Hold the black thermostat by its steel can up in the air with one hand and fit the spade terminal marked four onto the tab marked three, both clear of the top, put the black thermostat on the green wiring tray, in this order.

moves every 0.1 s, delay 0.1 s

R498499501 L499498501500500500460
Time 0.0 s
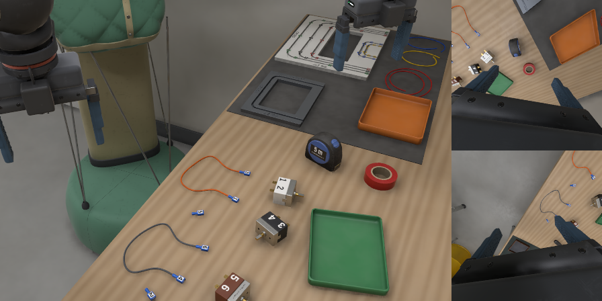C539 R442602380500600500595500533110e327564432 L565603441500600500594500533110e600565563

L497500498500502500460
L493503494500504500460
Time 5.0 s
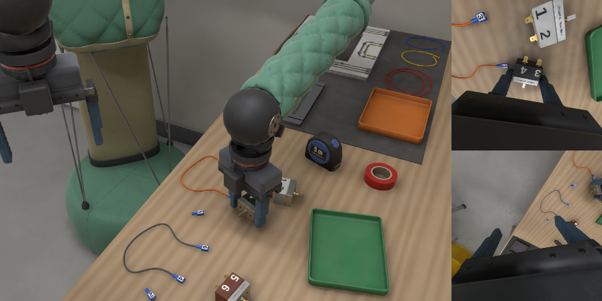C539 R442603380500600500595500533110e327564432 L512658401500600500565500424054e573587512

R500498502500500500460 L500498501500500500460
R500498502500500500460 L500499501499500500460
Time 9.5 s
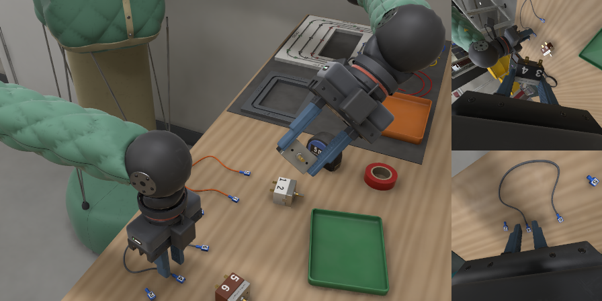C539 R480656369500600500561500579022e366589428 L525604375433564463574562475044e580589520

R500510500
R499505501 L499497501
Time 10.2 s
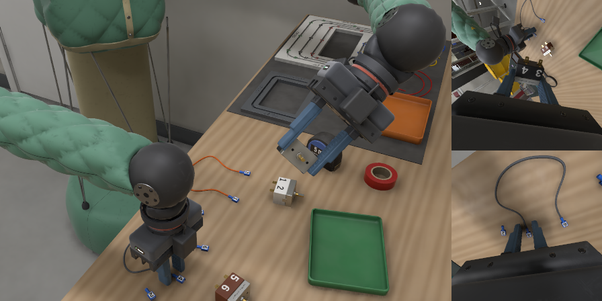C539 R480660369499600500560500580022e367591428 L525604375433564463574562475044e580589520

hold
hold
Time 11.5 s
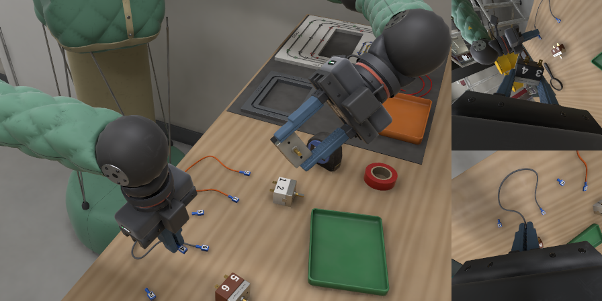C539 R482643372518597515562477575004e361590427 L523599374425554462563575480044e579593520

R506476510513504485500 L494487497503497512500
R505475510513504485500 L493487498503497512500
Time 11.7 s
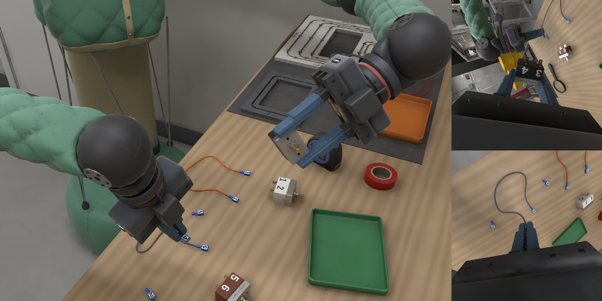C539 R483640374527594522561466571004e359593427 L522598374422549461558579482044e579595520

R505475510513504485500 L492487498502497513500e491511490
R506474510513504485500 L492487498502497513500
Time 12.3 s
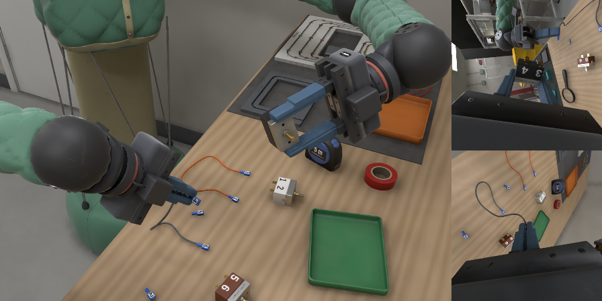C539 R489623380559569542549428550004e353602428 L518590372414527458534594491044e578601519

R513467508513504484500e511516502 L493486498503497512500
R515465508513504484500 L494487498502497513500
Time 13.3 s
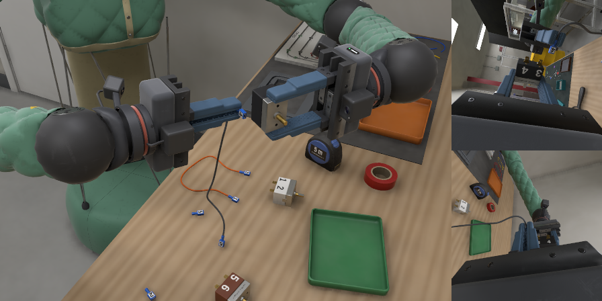C539 R506587386587507550505400505004e360618432 L514580369412500452500600499044e573614518

R504489502503501496500
hold
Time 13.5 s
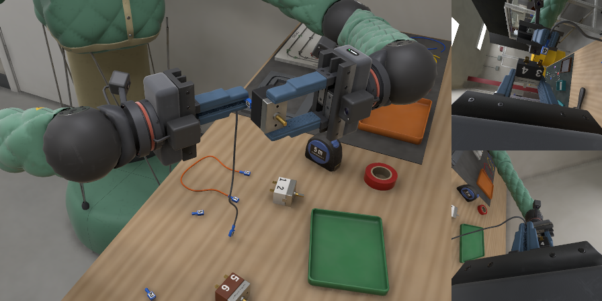C539 R508584386587501549500400501004e363621432 L514581369412500452500600500044e573615517

hold
hold
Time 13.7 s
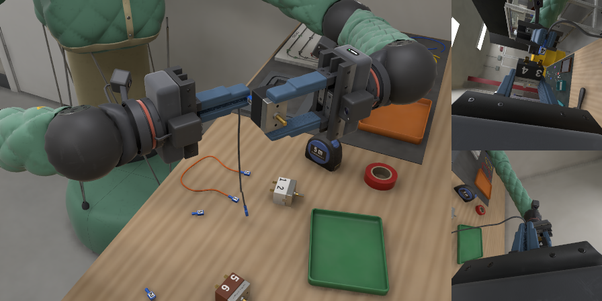C539 R508584387587500549500400501004e363621433 L514581369412500452500600499044e573615517

hold
hold
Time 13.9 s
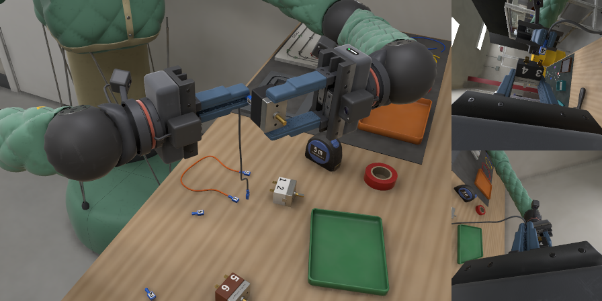C539 R508584387587500549500400501004e363621433 L514581369412500452500600499044e573615517

hold
hold
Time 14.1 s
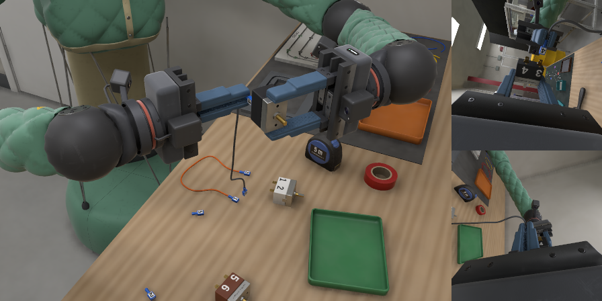C539 R508584386587500549500400501004e363621433 L515581369412500452500600499044e573615517

hold
R498498501
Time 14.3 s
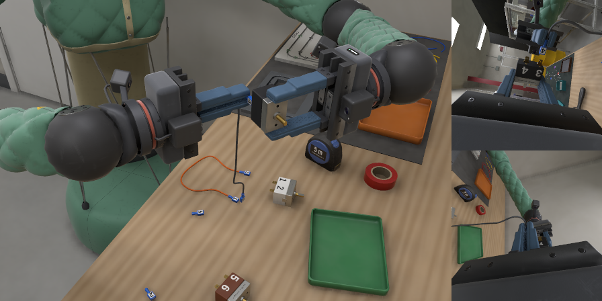C539 R508584387587500549500400501004e363621433 L515581369412500452500600499044e573615517

hold
hold
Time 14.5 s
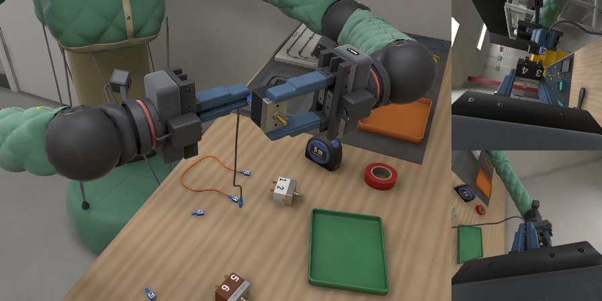C539 R508584387587500549500400501004e363621433 L514581369412500452500600499044e573615517

hold
hold
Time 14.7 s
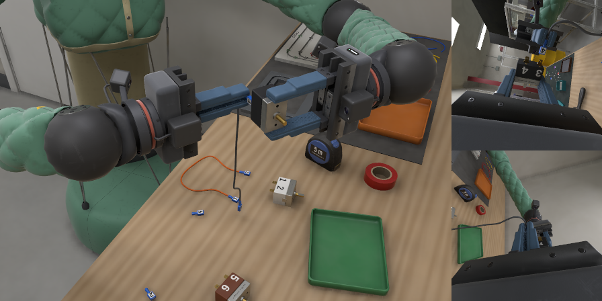C539 R508584387587500549500400501004e363621432 L514581369412500452500600499044e573615517

hold
R500498500501500500500
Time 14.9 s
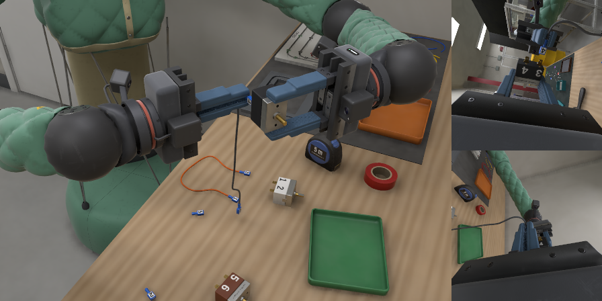C539 R508584387587500549500400501004e363621432 L514581369412500452500600499044e573615517

R501498499
R502498499501499501500
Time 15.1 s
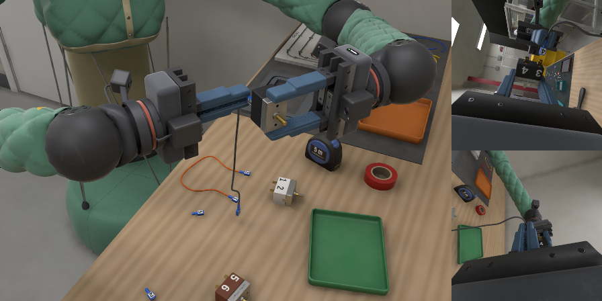C539 R509584386587500549500400500004e363621433 L514581369412500452500600499044e573615517

R501498499
R500498500
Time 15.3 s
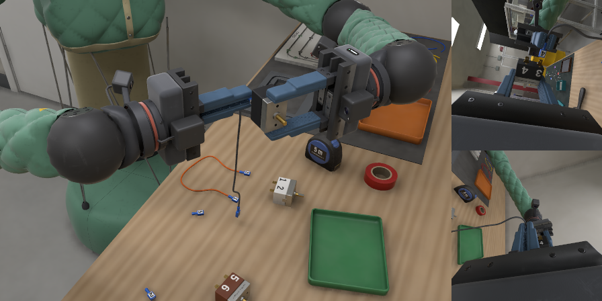C539 R509584386587500549501400499004e364621432 L514581369412500452500600499044e573615517

hold
hold
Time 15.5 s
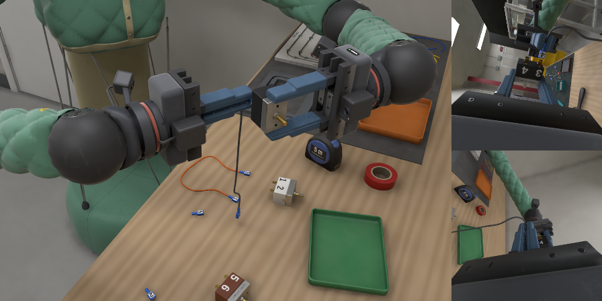C539 R510584386587500549501400499004e365620432 L514581369412500452500600499044e573615517

hold
hold
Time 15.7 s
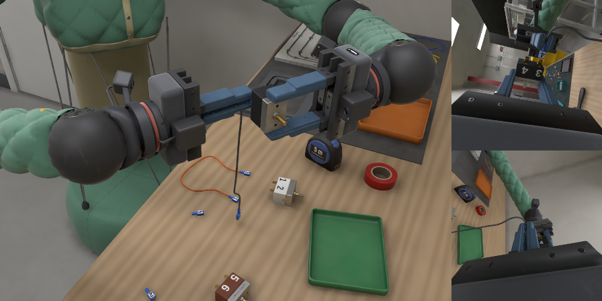C539 R509584386587500549501400499004e365620432 L514581369412500452500600499044e573615517

hold
hold
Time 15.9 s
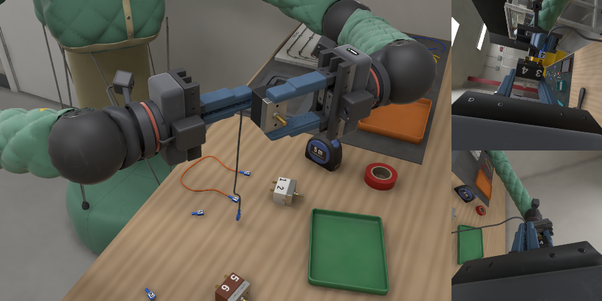C539 R509584386587500549501400499004e365620432 L514581369412500452500600499044e573615517

hold
hold
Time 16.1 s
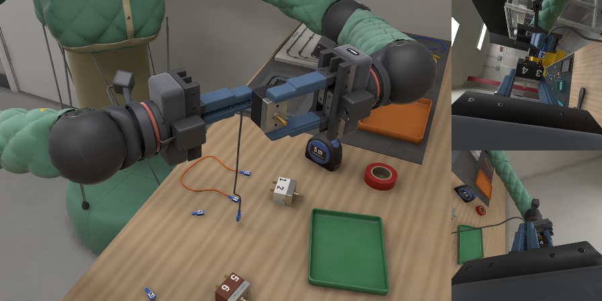C539 R510584386587500549501400499004e365620432 L514581369412500452500600499044e573615517

hold
hold
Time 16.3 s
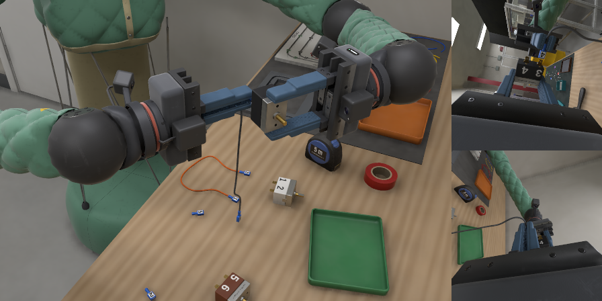C539 R510584386587500549501400499004e365620432 L514581369412500452500600499044e573615517

hold
R499498500
R500499499
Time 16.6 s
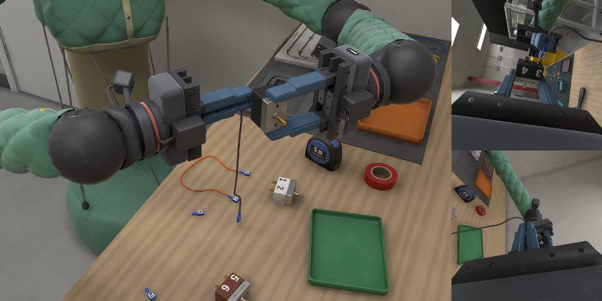C539 R510584386587500549501400499004e365620432 L514581369412500452500600499044e573615517

R500499499
R500498499
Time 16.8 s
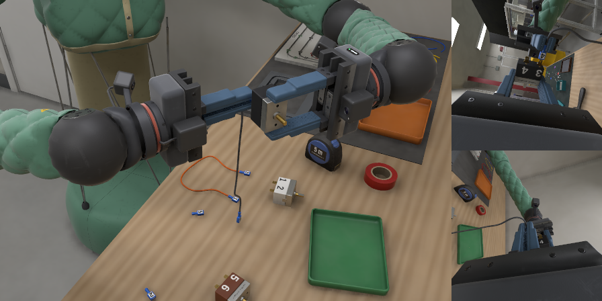C539 R510584385587500549501400499004e365620432 L515581369412500452500600499044e573615517

R500498498
R501498496
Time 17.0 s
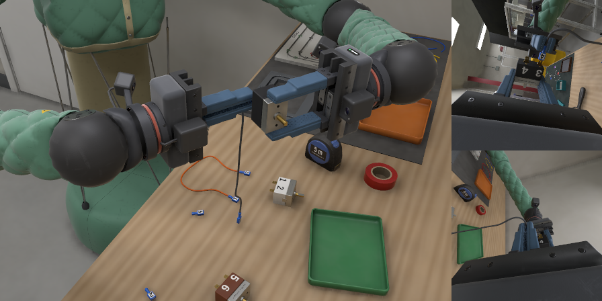C539 R510584385587501550501400499004e366620432 L515581369412500452500600499044e573615517

R502498495
R502498494
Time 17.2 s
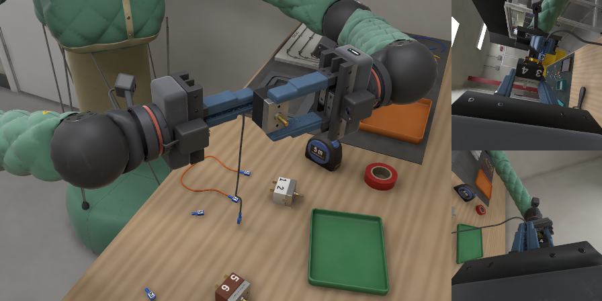C539 R510584384586501550501400499004e367620432 L515581368413500451500600499044e573615517

R502498493
R502498492500502500500
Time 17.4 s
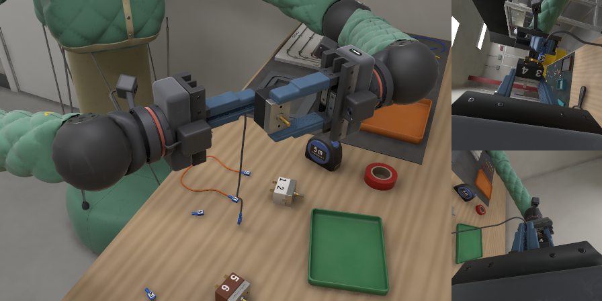C539 R511584384586501551501400499004e368619432 L516581368413500451500600499044e573615517

R503498491
R504499490
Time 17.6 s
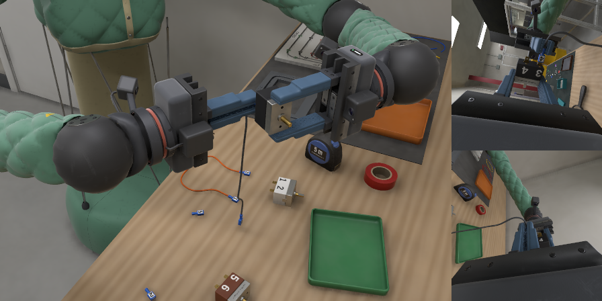C539 R511584383586501551502400499004e369619432 L516580368413500450500600499044e573615517

R503498491
hold
